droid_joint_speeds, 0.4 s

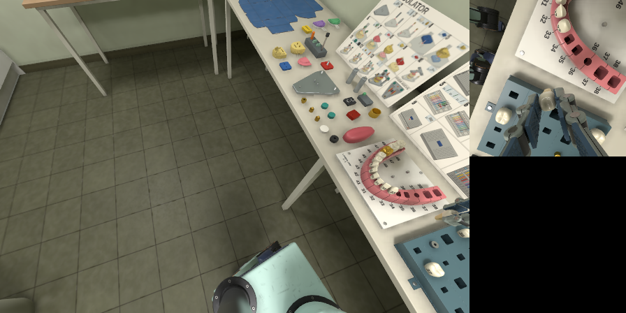R joints 29 19 39 110 -15 56 -102, 463 25 150, 0 -1 -100, 88 48 -1, 21. Torso joints 346. Base. Camera -47 192 614, 24 43 -87, 87 -49 0

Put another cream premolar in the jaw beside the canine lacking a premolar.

[-0.36, 0.28, 0.12, -0.20, -0.24, 0.03, -0.14, 0.88, 0.000, 0.000, 0.000, 0.000]
